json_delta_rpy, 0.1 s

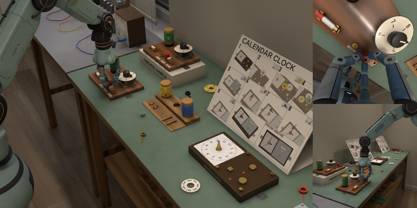R 462 248 54, 0 0 -100, 24 -97 0, 17, tips 0 -14 146, 16 8 147, -16 8 146. Camera -102 -1228 979, 38 74 -56, 87 -50 -6

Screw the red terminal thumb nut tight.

{"arm": {"position": {"x": 0.3, "y": 0.2, "z": 0.0}, "rotation": {"roll": 0.0, "pitch": 0.1, "yaw": -12.4}, "grip": 0.01, "middle": {"middle_x": 0.4, "middle_y": 1.1, "middle_z": 0.2}}}
